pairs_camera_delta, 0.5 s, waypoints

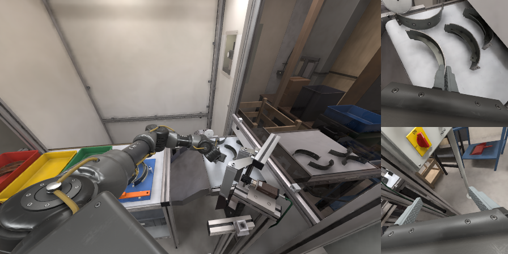R 461 573 274, 48 -1 88, 71 59 -39, 110. L 193 196 852, 38 28 88, 83 33 -46, 4. Base. Head 34 36. Camera 696, 0 -81 -58

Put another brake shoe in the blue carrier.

R: position x=+0 y=-1 z=+0 rotation rx=-0.2 ry=+0.0 rz=+0.0 | L: position x=-96 y=-49 z=-41 rotation rx=+0.2 ry=+0.1 rz=+0.0 grip=-4 | base forward=+0 left=+0 turn_left=+0.1 | head pan=-0.2 tilt=+0.0
